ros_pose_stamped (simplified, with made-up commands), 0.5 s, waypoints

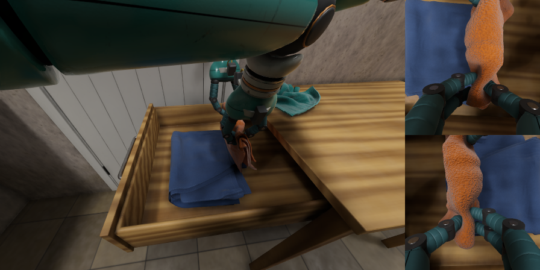R 404 -371 832, -24 17 -96, 58 82 0, 7, tips 0 -20 144, 12 3 146, -12 5 146. L 301 -294 830, 23 -16 -96, -58 -81 -1, 8, tips 0 23 145, 12 -1 146, -12 -3 146. Base. Head -43 40. Camera 170 -58 1051, 56 -52 -64, -68 -73 0
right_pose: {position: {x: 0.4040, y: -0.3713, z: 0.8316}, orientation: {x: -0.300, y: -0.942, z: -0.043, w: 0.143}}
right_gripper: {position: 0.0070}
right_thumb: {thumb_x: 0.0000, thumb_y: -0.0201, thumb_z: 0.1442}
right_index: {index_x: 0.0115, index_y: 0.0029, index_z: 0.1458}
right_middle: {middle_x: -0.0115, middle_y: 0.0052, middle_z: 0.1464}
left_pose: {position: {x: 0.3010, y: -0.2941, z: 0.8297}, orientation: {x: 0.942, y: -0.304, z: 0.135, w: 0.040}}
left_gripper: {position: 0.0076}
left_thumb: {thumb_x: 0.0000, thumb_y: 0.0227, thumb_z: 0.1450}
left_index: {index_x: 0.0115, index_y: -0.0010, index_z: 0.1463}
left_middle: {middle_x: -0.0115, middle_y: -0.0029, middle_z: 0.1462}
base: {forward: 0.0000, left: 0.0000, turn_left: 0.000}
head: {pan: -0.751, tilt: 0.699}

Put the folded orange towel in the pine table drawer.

right_pose: {position: {x: 0.4204, y: -0.3489, z: 0.7936}, orientation: {x: -0.304, y: -0.940, z: -0.002, w: 0.154}}
right_gripper: {position: 0.0000}
right_thumb: {thumb_x: 0.0000, thumb_y: 0.0054, thumb_z: 0.1323}
right_index: {index_x: 0.0115, index_y: -0.0161, index_z: 0.1346}
right_middle: {middle_x: -0.0115, middle_y: -0.0156, middle_z: 0.1349}
left_pose: {position: {x: 0.3178, y: -0.2703, z: 0.7918}, orientation: {x: 0.943, y: -0.298, z: 0.122, w: 0.080}}
left_gripper: {position: 0.0000}
left_thumb: {thumb_x: 0.0000, thumb_y: 0.0088, thumb_z: 0.1401}
left_index: {index_x: 0.0115, index_y: 0.0091, index_z: 0.1412}
left_middle: {middle_x: -0.0115, middle_y: 0.0072, middle_z: 0.1411}
head: {pan: -0.748, tilt: 0.699}
